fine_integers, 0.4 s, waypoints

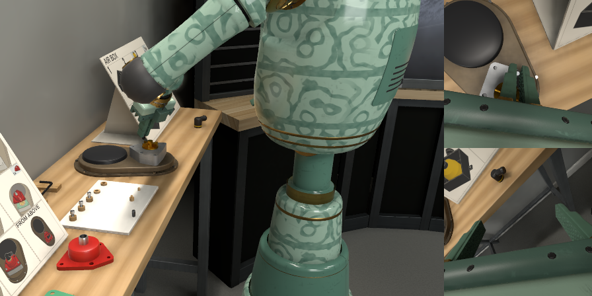R 324 -306 954, 73 29 -62, 4 -92 -39, 110. L 459 130 948, 46 -9 -88, -18 -98 0, 6. Base. Camera -426 1113 1422, 50 -79 -37, -84 -55 4
32381,-30612,95398,-25192,1744,-11078,11000,45901,13036,94815,29932,-2799,7505,649,0,0,0

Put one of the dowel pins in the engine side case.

32390,-30627,95381,-25185,1749,-11076,11000,45794,13226,94395,29971,-2644,7476,0,5,-2,2
